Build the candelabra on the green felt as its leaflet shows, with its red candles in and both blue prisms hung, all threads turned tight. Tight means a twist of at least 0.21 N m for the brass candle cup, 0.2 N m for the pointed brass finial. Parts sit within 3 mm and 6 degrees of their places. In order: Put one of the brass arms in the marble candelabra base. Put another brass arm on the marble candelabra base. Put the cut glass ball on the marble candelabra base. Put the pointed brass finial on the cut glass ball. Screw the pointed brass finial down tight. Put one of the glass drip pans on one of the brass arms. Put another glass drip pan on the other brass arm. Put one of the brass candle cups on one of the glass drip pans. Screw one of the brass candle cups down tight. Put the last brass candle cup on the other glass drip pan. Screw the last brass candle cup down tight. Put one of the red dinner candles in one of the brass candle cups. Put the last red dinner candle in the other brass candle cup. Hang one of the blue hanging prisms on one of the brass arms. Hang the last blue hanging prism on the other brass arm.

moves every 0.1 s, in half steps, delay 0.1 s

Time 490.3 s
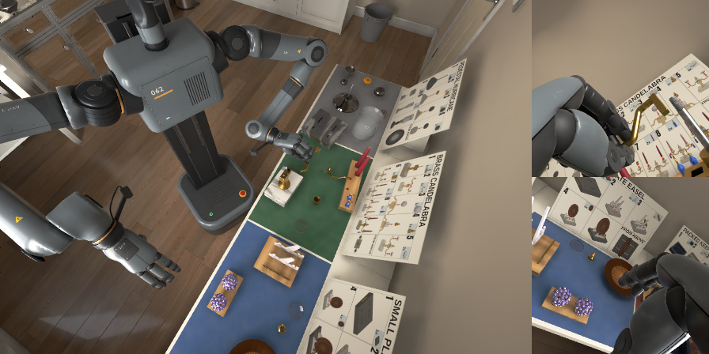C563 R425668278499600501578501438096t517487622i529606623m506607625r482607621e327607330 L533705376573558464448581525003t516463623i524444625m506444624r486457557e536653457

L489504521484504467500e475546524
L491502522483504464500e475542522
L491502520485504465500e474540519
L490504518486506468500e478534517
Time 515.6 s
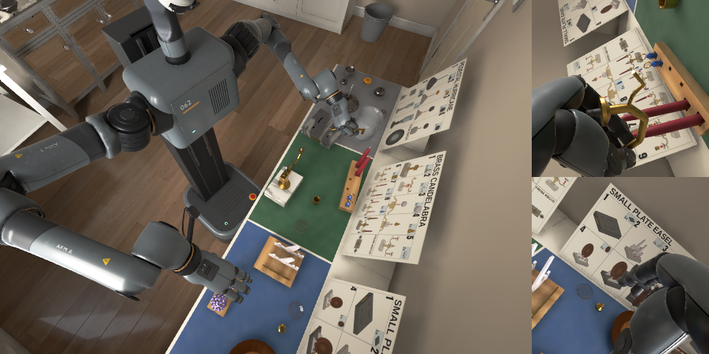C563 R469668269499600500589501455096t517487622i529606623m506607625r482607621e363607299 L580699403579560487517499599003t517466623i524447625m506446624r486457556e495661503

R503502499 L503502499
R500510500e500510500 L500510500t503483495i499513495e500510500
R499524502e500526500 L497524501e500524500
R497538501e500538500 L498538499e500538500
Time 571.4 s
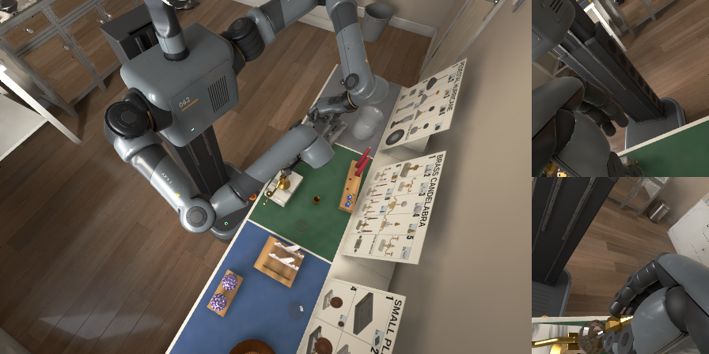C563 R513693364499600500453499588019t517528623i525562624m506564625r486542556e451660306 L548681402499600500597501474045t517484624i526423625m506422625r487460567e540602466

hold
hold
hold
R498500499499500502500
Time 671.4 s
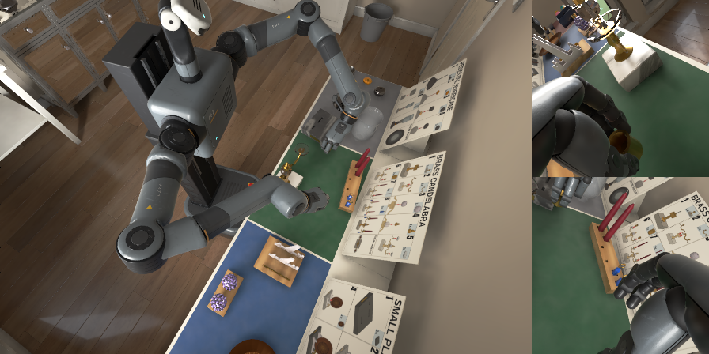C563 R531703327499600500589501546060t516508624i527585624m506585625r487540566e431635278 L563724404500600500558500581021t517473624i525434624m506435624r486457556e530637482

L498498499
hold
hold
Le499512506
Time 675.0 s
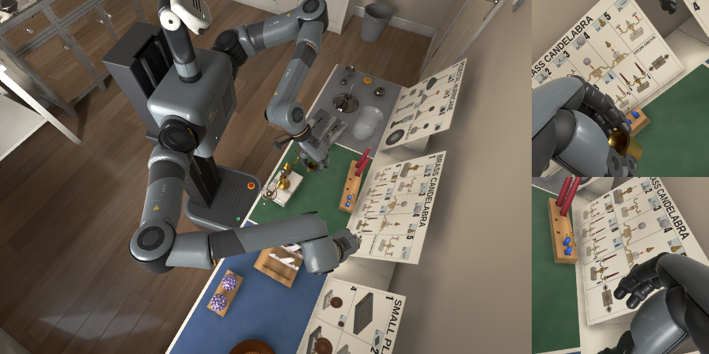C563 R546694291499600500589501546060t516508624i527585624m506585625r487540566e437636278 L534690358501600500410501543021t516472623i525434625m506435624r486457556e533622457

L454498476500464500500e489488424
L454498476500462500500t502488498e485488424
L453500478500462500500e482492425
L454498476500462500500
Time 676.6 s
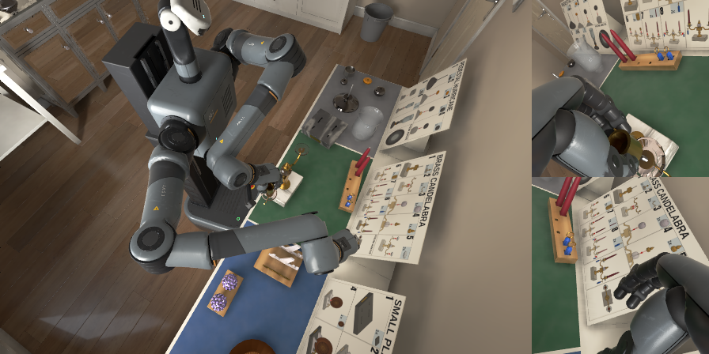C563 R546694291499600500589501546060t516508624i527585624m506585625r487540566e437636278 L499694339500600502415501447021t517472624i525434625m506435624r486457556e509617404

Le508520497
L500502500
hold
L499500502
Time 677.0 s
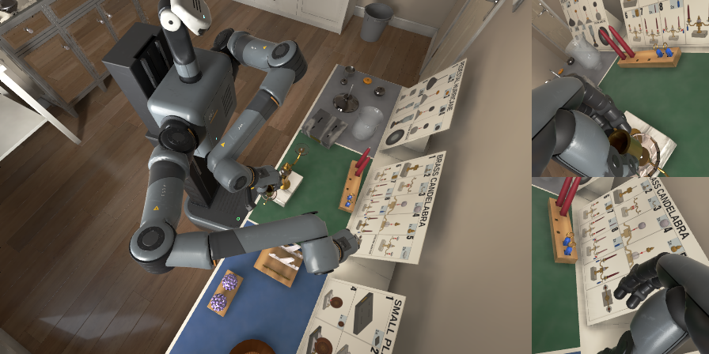C563 R546694291499600500589501546060t516508624i527585624m506585625r487540566e437636278 L499696339500600502416501446021t517472624i525434625m506435624r486457556e510621403

hold
hold
R500500500
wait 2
L500500500
L501504503498500499500e497492501
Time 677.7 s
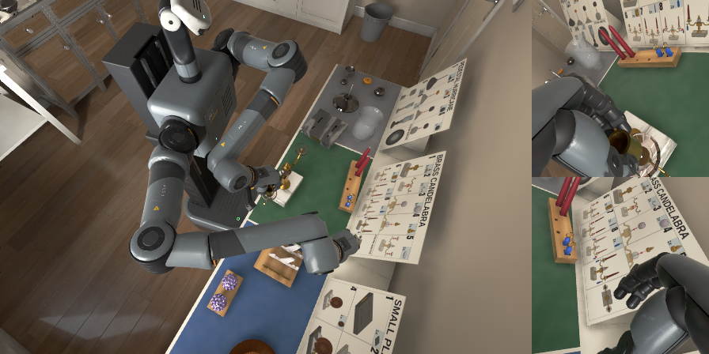C563 R546694291499600500589501546060t516508624i527585624m506585625r487540566e437636278 L499696339500600502416501446021t517472624i525434625m506435624r486457556e510621403

L500508504e495486502
L500508504498500499500
L499506502498500499500
L500506500
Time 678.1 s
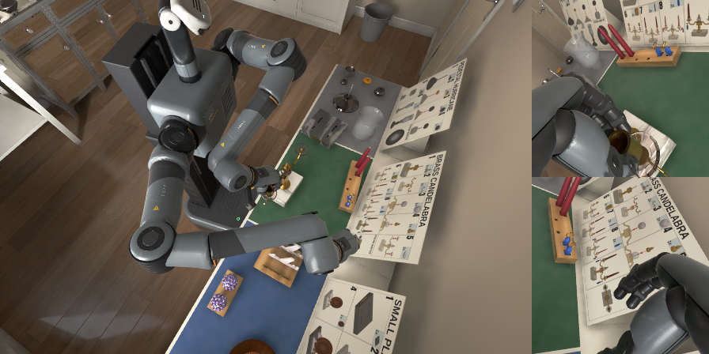C563 R546694291499600500589501546060t516508624i527585624m506585625r487540566e437636278 L499698340501600500416501446021t517472624i525434625m506435624r486457556e510619403

L499506502498500499500
L499504502
L500504500
L500504500
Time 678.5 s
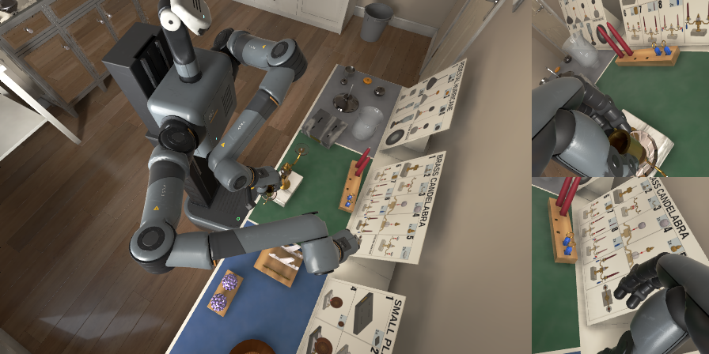C563 R546694291499600500589501546060t516508624i527585624m506585625r487540566e437636278 L499699340501600499416500446021t517472624i525434625m506435624r486457556e510620403

L500504500
L501504503
R500500500 L501506503
L500498500
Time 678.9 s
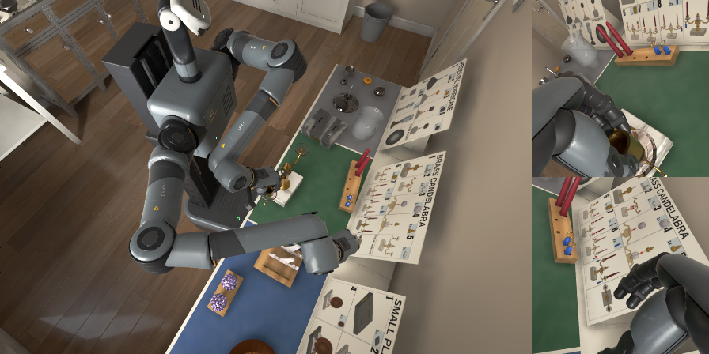C563 R546694290499600500589501546060t516508624i527585624m506585625r487540566e437636278 L499700340501600499416501446021t517473624i525435625m506435624r486457556e510620403

hold
hold
hold
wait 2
L499500502499522502500e500480511
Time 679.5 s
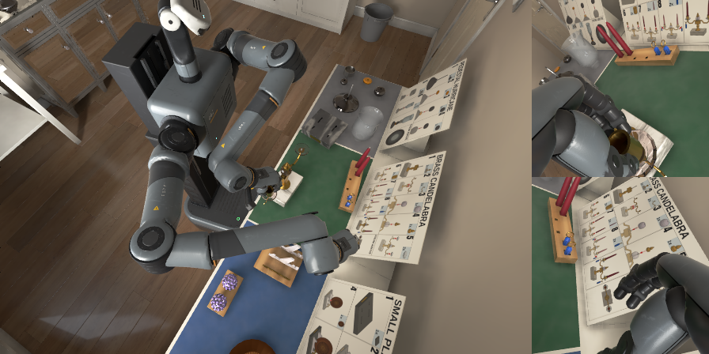C563 R546694290499600500589501546060t516508624i527585624m506585625r487540566e437636278 L499700340501600499416501446021t517473624i525434625m506435624r486457556e510620403

L499500502501548503500
R499498502 L501500503501572503500
L501500503503590503500
L501500503503600503500e540478565
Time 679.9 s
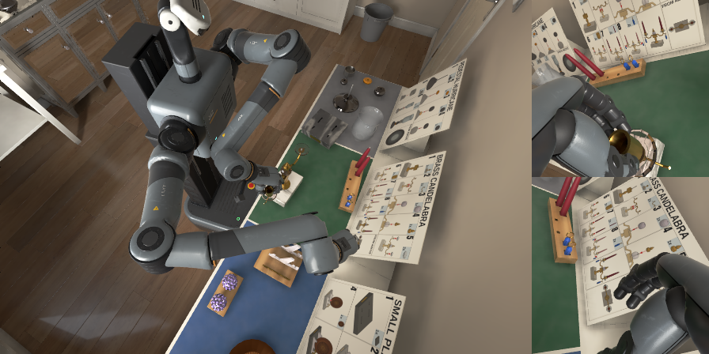C563 R546694290499600500589501546060t516508624i527585624m506585625r487540566e437636278 L499700340499600500401499485021t517473624i525434625m506435624r486457556e512616407

L500500504502602505500
L500500504502602505500e546492581
L501502503502602505500
L501502503502602505500e539508582
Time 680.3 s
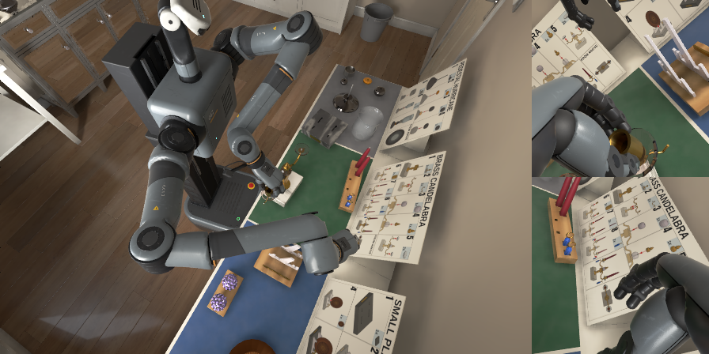C563 R546693290499600500589501546060t516508624i527585624m506585625r487540566e437636278 L499700340498600503419497558022t518473624i525434625m506435624r486457556e521613422

L501502503502602505500
L501502503502598505500e519504558
L503502503502592505500
L503502503503580503500
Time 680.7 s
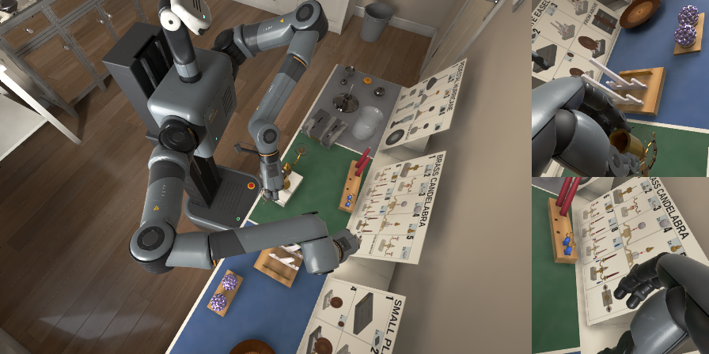C563 R546694291499600500589501546060t516508624i527585624m506585625r487540566e437636278 L499700341498600505480495598021t518472624i525434625m506435624r486457556e527614437

L504502502503568503500
L504502500503562503500e507514499
L502500501503562503500e536574507
L500500500502570505500e551630507
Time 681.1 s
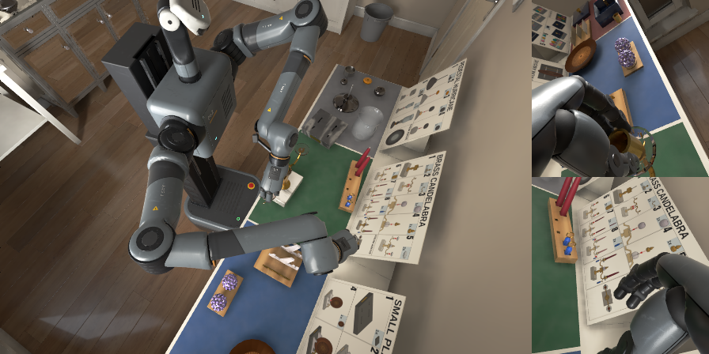C563 R545694290499600500589501546060t516508624i527585624m506585625r487540566e437636278 L499700340501600506531494595021t518472624i525433625m506435624r486457556e527613439

L502498501502578505500e539640491
L502498501503586503500
L502500501503596503500
L500502500503602503500
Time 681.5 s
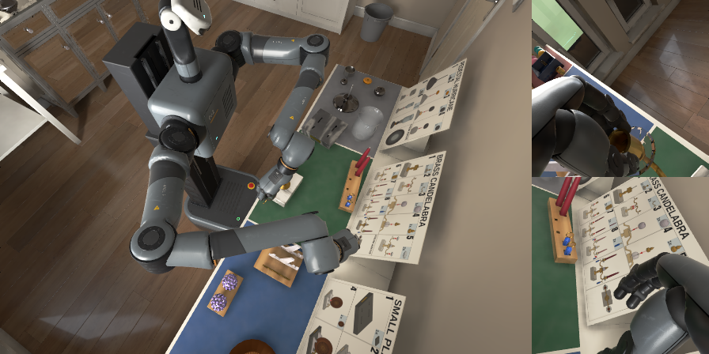C563 R546694291499600500589501546060t516508624i527585624m506585625r487540566e437636278 L500700341502600507579495561021t518472624i525433625m506435624r486457556e535639437

L502502501503602503500
L502500501501572503500e476512435
L499500502502532501500
hold
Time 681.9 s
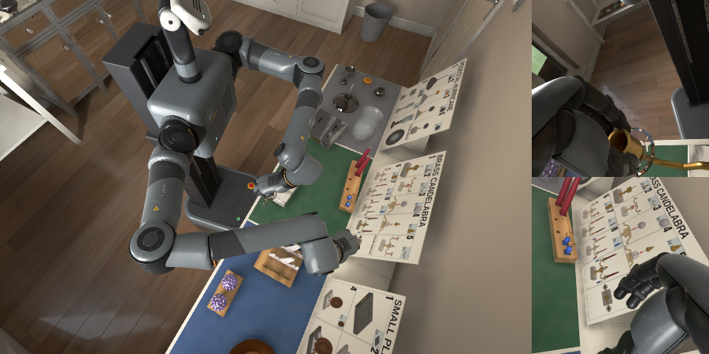C563 R546694290499600500589501546060t516508624i527585624m506585625r487540566e437636278 L500700340503600505600497504021t518472624i525433625m506435624r486457556e530647422

L501500503
L502500501
L502502501498496499500t500492498i500506499m500504499
L502502501499480497500t500498500i500502500m500501500
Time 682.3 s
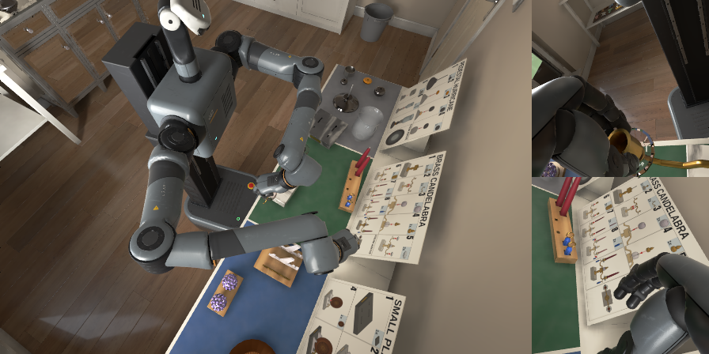C563 R546694290499600500589501546060t516508624i527585624m506585625r487540566e437636278 L500700341503600506600497503021t518472624i525433625m506435624r486457556e530647421

L501500503499460497500t500501500i500499500m500499500
L501500503499430497500t501501500i500498500m500499500e523482558
L501502503499406497500t501501500i500497500m500498500
L499500502497400497500t501502500i500497500m500498500e517448572
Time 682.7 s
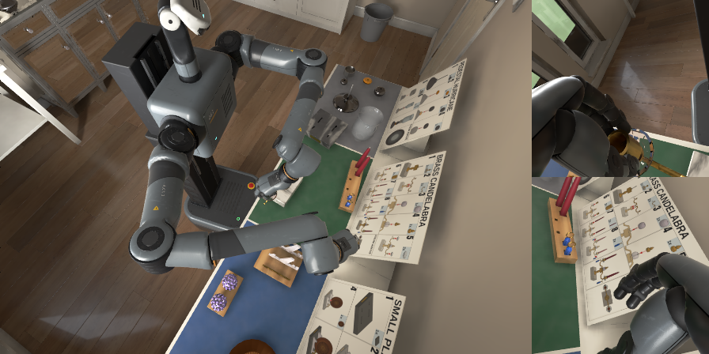C563 R546694290499600500589501546060t516508624i527585624m506585625r487540566e437636278 L500700341503600507591495541025t517474624i525432625m506432625r486457556e533645428

L499500502495402496500t500504500i500496500m500497500e504424561
L499500502497412497500m500497499e490406539
L497500501497422497500
L498500499497426497500m500500499r500501502e487448514
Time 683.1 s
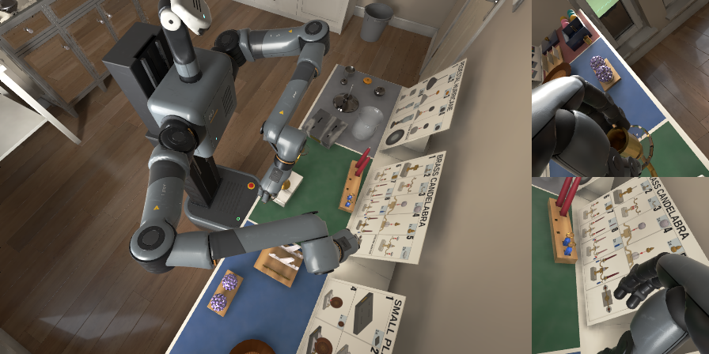C563 R546694291499600500589501546060t516508624i527585624m506585625r487540566e437636278 L500700341500600507544493590032t518477624i526428625m506429624r486457556e534630440

L497500501494424498500i500501499m500501500r500501505e503500514
L497500501494422498500r500500506
L500500500494414498500m500501501r500501505
L498500499497406497500t499500499r500501505
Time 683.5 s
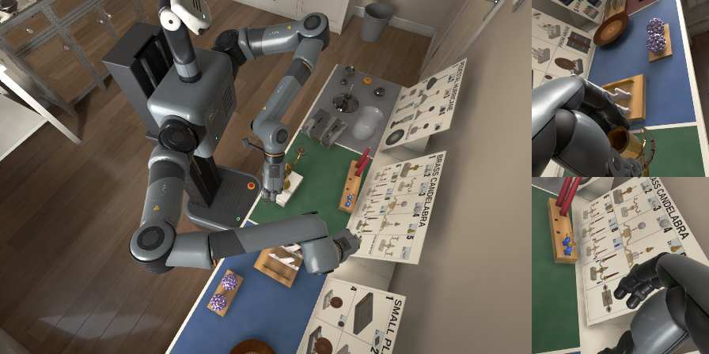C563 R546694291499600500589501546060t516508624i527585624m506585625r487540566e437636278 L499700341498600505487494599032t518478624i526429624m506429624r487458561e533626442

L496500498497400497500r500502504
L499500497498396495500e477496423
L501498498498396495500i500501500
L500498500498396495500r500500501e462500412
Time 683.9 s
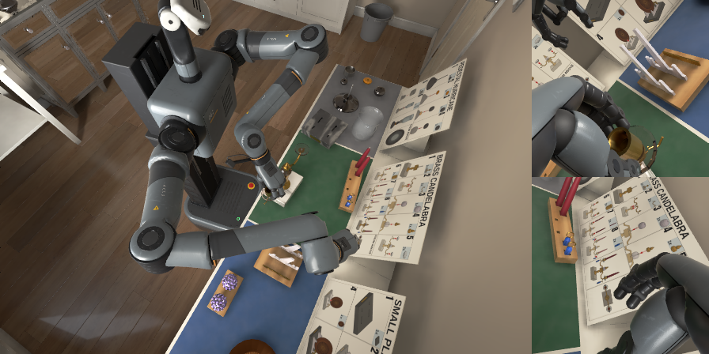C563 R546694291499600500589501546060t516508624i527585624m506585625r487540566e437636278 L499701341497600502423496563032t517478623i526429624m506430625r487460566e531627431

L498500499498396495500
L498500499500398496500t500499500e444486417
L497500501502398496500e422444423
L499500502502396494500e413436430
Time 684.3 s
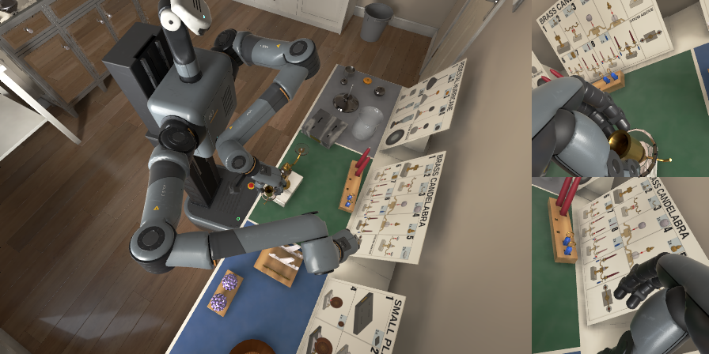C563 R546694291499600500589501546060t516508624i527585624m506585625r487540566e437636278 L500701340498600499400498491031t517477623i526430624m506430625r487460567e522627413

L497498501500420496500e436466451
L497498501501462498500
hold
hold
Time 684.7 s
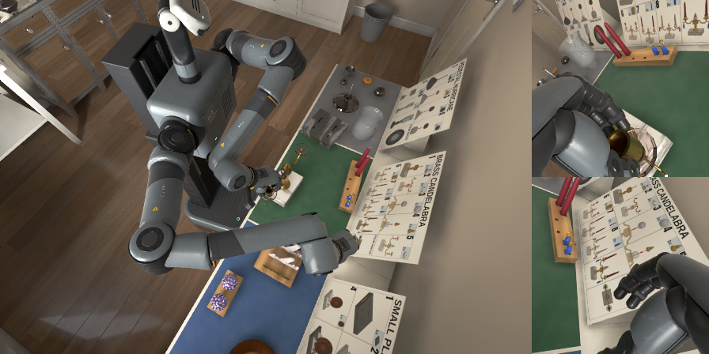C563 R545694290499600500589501546060t516508624i527585624m506585625r487540566e437636278 L499700340501600499415500447031t517477623i526430624m506430625r487460567e509619403

hold
L497500501500506500500t500501500i500504500m500505500
L498500499500514500500
L500500500502532501500i500504500m500505500
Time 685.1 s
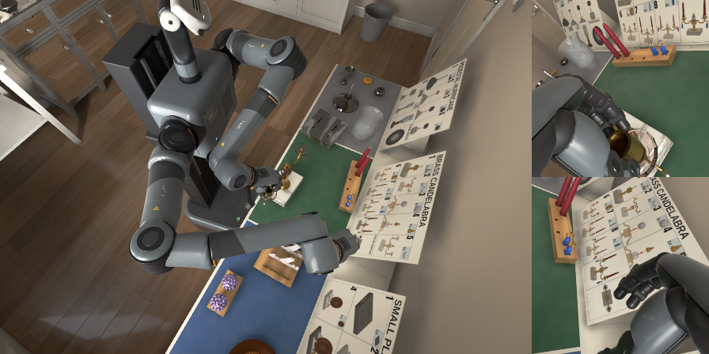C563 R546694290499600500589501546060t516508624i527585624m506585625r487540566e437636278 L499700340501600499413500450029t517477623i525432624m506432625r487460567e509619403

L502498501501550503500i500504500m500505500
L500498500500572504500i500504500m500505500
L500500500502590505500i500504500m500501500e535478554
L497500501503598503500t500498500i500501500m500501499
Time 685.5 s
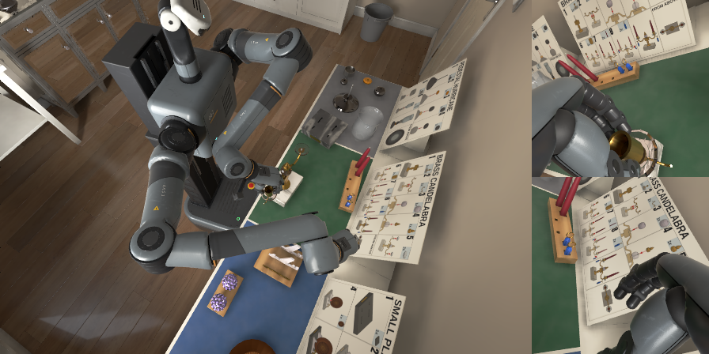C563 R546694291499600500589501546060t516508624i527585624m506585625r487540566e437636278 L499700340499600500400499492025t517478623i525435625m506437625r487460567e513616409

L497498501501598503500t501494499i500502499m500503498r500500499
L497500501500598504500t501489498i500504499m500505498r500500497e544496580
L499502502502600505500t501489498i500505498m500506498
L499500502502600505500t500489498i499507498m500506498r500500497e536508579
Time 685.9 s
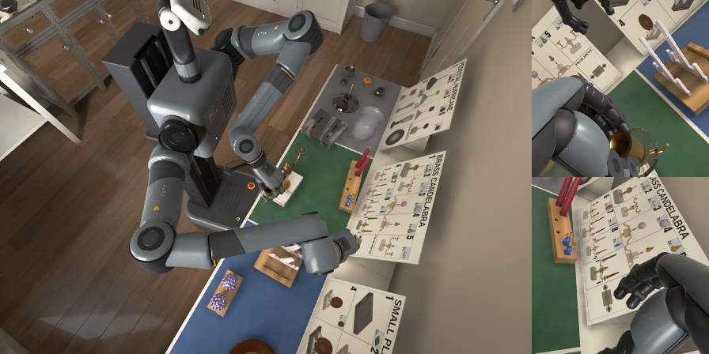C563 R546694291499600500589501546060t516508624i527585624m506585625r487540566e437636278 L499700340498600503422497562022t517475623i525435625m506438624r487460565e522613424

L501500503502598505500r500500497
L502502501502598505500r500500497e514500554
L503504503504594506500r500500497e493474527
L506502502505580504500
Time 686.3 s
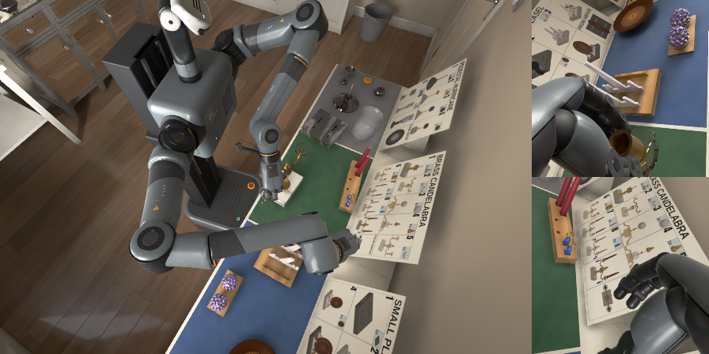C563 R546694291499600500589501546060t516508624i527585624m506585625r487540566e437636278 L499700341499600505486495599021t518474623i525435624m506438624r487460561e527614438

L506502501503566503500r500499497
L504502502503558503500e526548505
L504502502502564505500e553610514
L504500502502574505500r500499498e552644505
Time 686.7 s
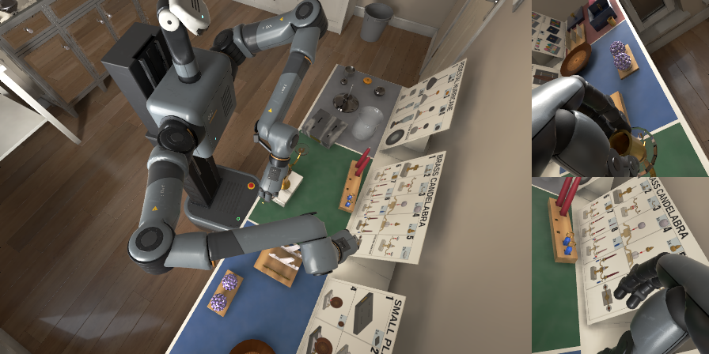C563 R545693290499600500589501546060t516508624i527585624m506585625r487540566e437636278 L499700340501600506535494593021t518474623i525435624m506438624r487459558e528614439

L503500503502584505500
L503502503503592503500
L501502503505598504500
L501502503505600504500
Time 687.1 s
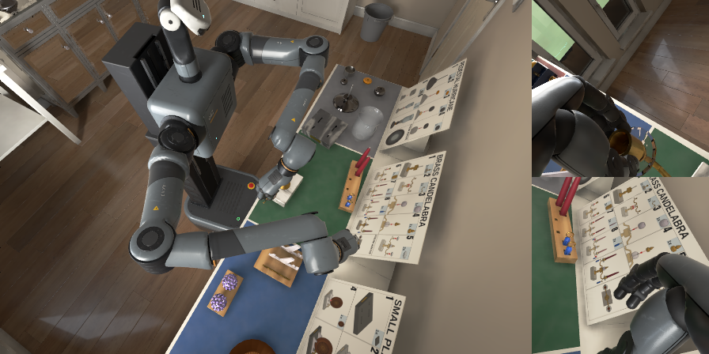C563 R545694290499600500589501546060t516508624i527585624m506585625r487540566e437636278 L500700340503600505584495553021t517474623i525435625m506437624r487458556e535639436

L503502503505592504500
L503502503504556502500e478508449
hold
hold
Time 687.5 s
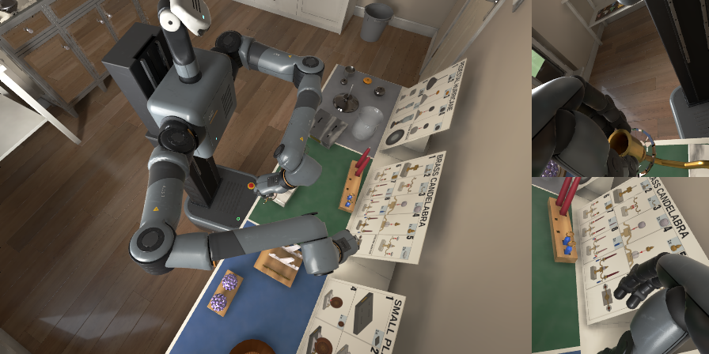C563 R545694290499600500589501546060t516508624i527585624m506585625r487540566e437636278 L499701340503600505600497503021t517474623i525435625m506437624r487458556e530647422

hold
hold
L502500501500500500500
hold
hold
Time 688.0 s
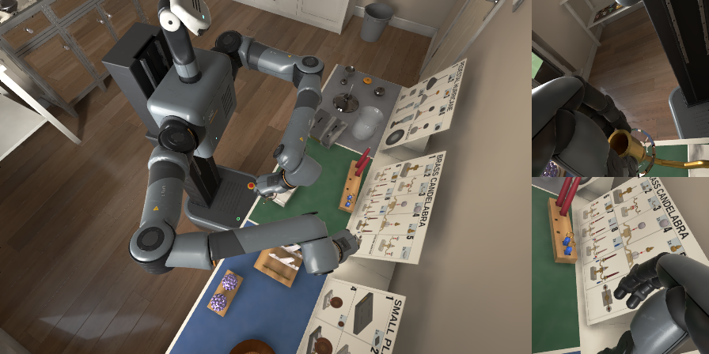C563 R546694290499600500589501546060t516508624i527585624m506585625r487540566e437636278 L499700340503600505600497503021t516474623i525435625m506437624r487458556e530646421

hold
L500500500500500500500
hold
hold
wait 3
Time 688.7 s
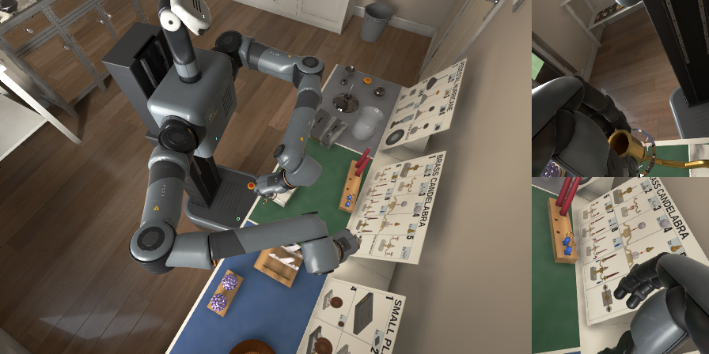C563 R546694290499600500589501546060t516508624i527585624m506585625r487540566e437636278 L499700340503600505600497503021t516474623i525435625m506438624r487458556e530646421

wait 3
L501500503501482498500t500495499i500503499m500503499
L502502505502460496500t500499500i500500501m500501500
L502502505500432496500t500501500i500499500m500499500e523482558
L502500505499408497500t501502500i500498500m500499500e524460576
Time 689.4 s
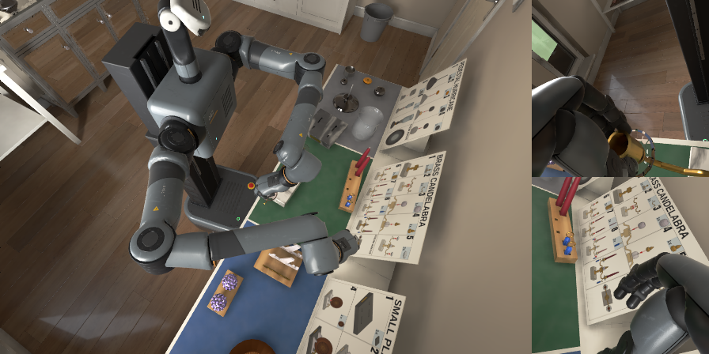C563 R546694290499600500589501546060t516508624i527585624m506585625r487540566e437636278 L499701340503600506597495523023t515475623i525434625m506436625r487458556e531646424

L500500504497400497500t501502500i500498499m500499499
L501502503497402497500t501503500i500497500m500499499
L499504502497412497500t500501500i500497500m500500499e490412539
L499502502497422497500
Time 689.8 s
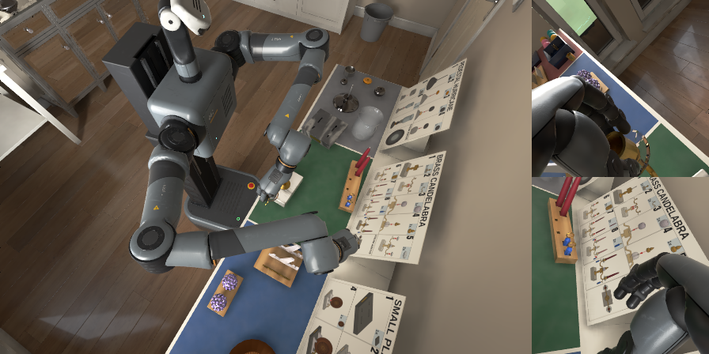C563 R546694291499600500589501546060t516508624i527585624m506585625r487540566e437636278 L500701341501600507558494581029t517478623i525432625m506432625r487458556e535635438

L501500503497428497500
L499500502496428498500e497482512
L499500502496426498500m500504499
L501502503496422498500m500505499
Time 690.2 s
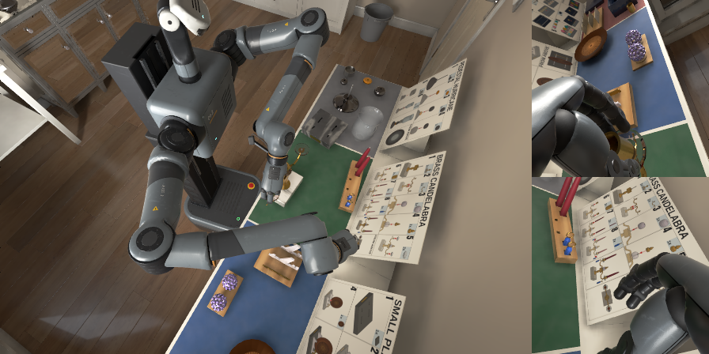C563 R545693290499600500589501546060t516508624i527585624m506585625r487540566e437636278 L499700340499600506507494600031t516478623i526430625m506429625r487458556e531622441

L499502502495412496500m500505499
L498500499495400496500m500501500
L496500498495396496500
L498500499498396495500e470494418
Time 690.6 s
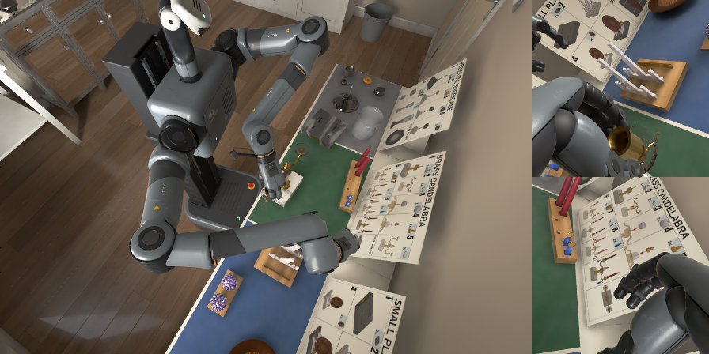C563 R546694291499600500589501546060t516508624i527585624m506585625r487540566e437636278 L499701341497600503442495582029t516478623i526430625m506434624r487458556e532625436

L500498500498398495500
L498498499498398495500m500497500r500501502e458502415
L498500499500396496500i500499500m500496500r500501505
L498500499500396496500r500502506e438482421
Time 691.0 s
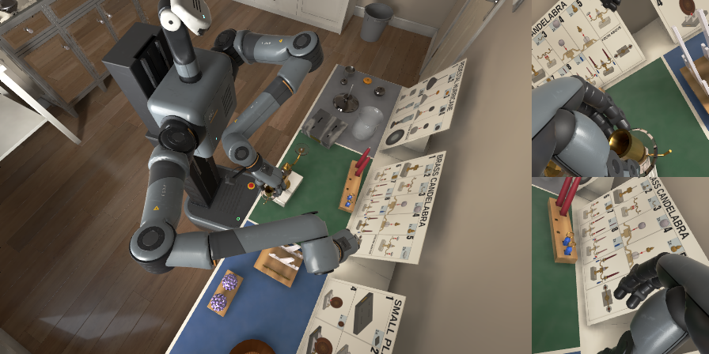C563 R546694291499600500589501546060t516508624i527585624m506585625r487540566e437636278 L499701340498600500402498518030t516478623i526430625m506432624r487459557e525625419

L497500501500398496500t501499500r500501506e420452427
L497498501500406496500r500500505e431466442
L497496501502444496500
L498498499501482498500r500500502
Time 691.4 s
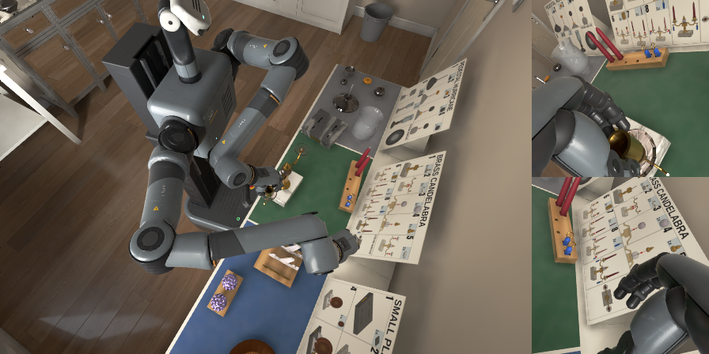C563 R545694290499600500589501546060t516508624i527585624m506585625r487540566e437636278 L499700340501600499414500449031t517477623i526429625m506430624r487460565e511620404

L502500501500498500500
Lr500500501
hold
Lt500501500i500501500
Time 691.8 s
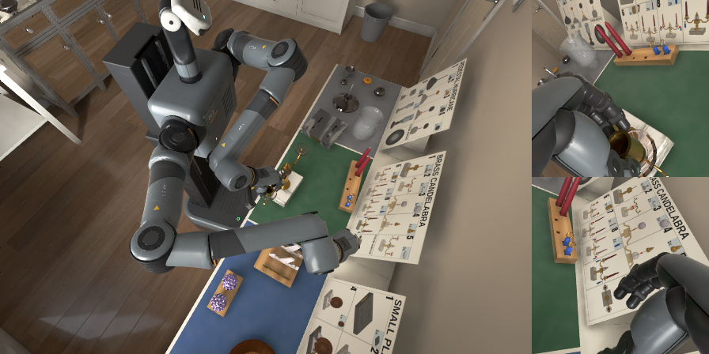C563 R546694291499600500589501546060t516508624i527585624m506585625r487540566e437636278 L499700340501600499415500447031t517477623i526429625m506430624r487460566e510620403

L498500499500504500500i500505500m500505500
L500500500500510500500e497486503
L499498502500524500500i500505500e498478510
L499498502501542503500i500505500m500505500
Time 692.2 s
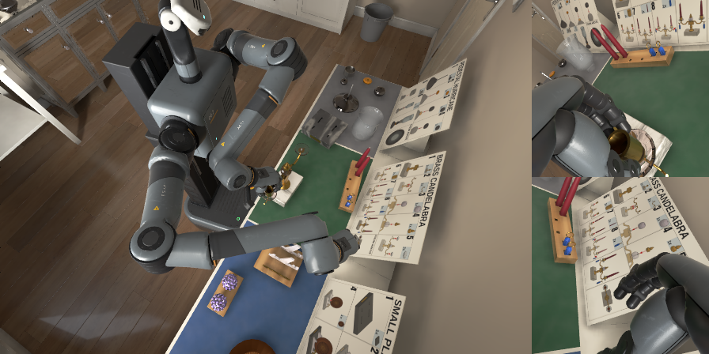C563 R546694290499600500589501546060t516508624i527585624m506585625r487540566e437636278 L499700340501600499412500452028t517478623i525434625m506434624r487460567e510619403

L500500500503562503500i500501500m500505500
L500500500503584503500m500502500
L500500500500596504500t500496500i500503499m500500499e539478562
L498498499500598504500t500492499i500505499m500502499r500500498
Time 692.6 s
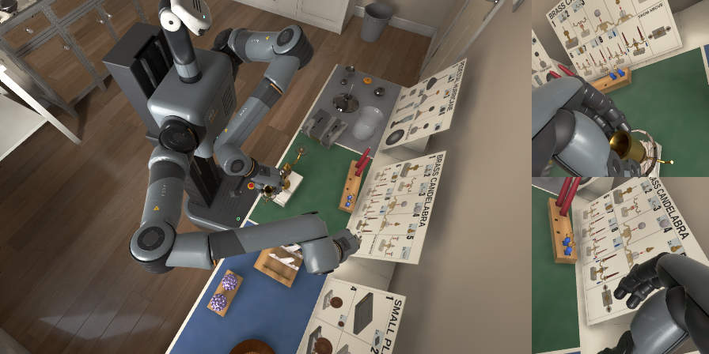C563 R546694291499600500589501546060t516508624i527585624m506585625r487540566e437636278 L499700340499600501400499503026t517478623i525434625m506437625r487460567e514615410

L497500501502598505500t501488498i499507498m500504498r500500497
L499500502502600505500e543500582
L499500502502600505500t500489498i499508498m500506498r500500497
L501500503502598505500r500500497e531508574
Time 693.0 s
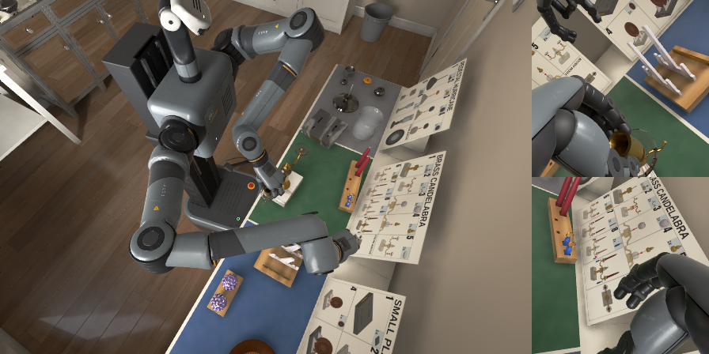C563 R546694291499600500589501546060t516508624i527585624m506585625r487540566e437636278 L499700340498600503430496571022t517475623i525436625m506437624r487460564e523613426

L502502501502594505500
L502502501503588503500r500500497e508494538
L504504502503582503500
L506504502502572505500
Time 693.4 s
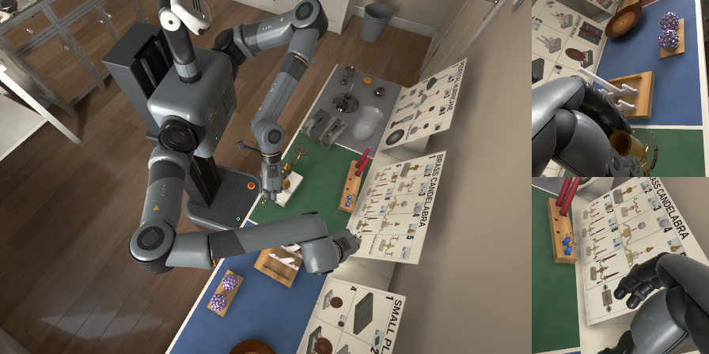C563 R546694290499600500589501546060t516508624i527585624m506585625r487540566e437636278 L499700340499600505492495600021t517474624i525436625m506438624r487460560e527613438

L506502502502562505500r500499498
L504500500503560503500e529558504
L502500501503568503500e553624508
L502500501504578506500r500499498e547652496
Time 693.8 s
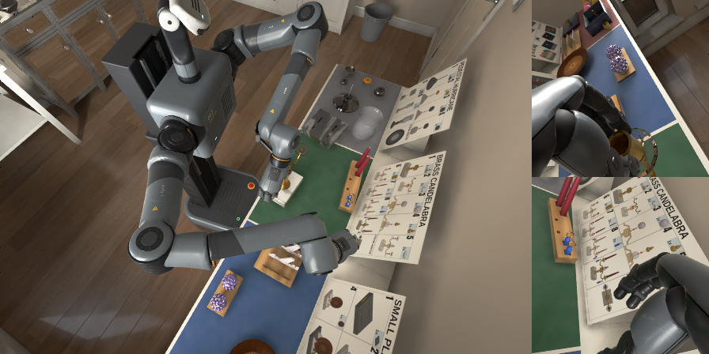C563 R545694290499600500589501546060t516508624i527585624m506585625r487540566e437636278 L499700340501600506540495591021t517474624i525436625m506437624r487459558e529616439

L504500502502588505500
L501500503503594503500
L499502502505600504500
L499502502505602504500
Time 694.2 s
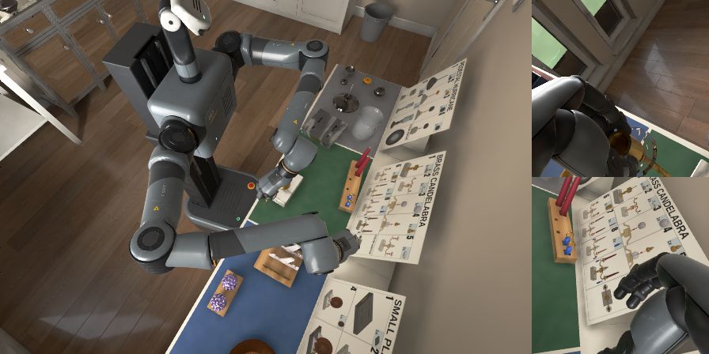C563 R546694290499600500589501546060t516508624i527585624m506585625r487540566e437636278 L500700340503600506588495547021t517474624i525436625m506437624r486458556e534642434

L502500501503578503500
L502500501502538501500
Lt500492498m500505498r500499500
Lt500494499i500507499m500504499
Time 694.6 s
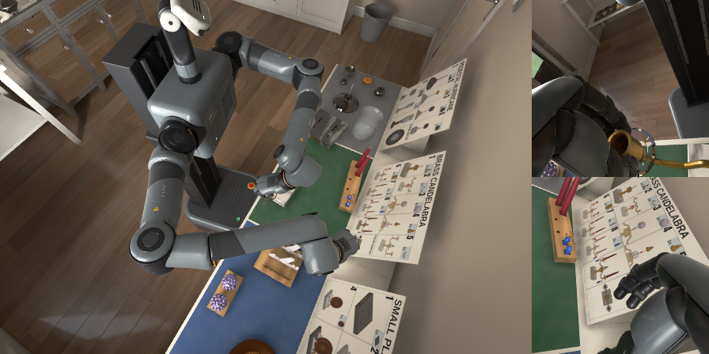C563 R546694290499600500589501546060t516508624i527585624m506585625r487540566e437636278 L499701340503600506600497503021t517474624i525436625m506437624r486458556e530648421

Lt500493498
L502500501500498500500i500506498
L502500501500484500500t500497499i500502499m500502499
L501500503499466497500t501500500i500499500m500499500e514488528
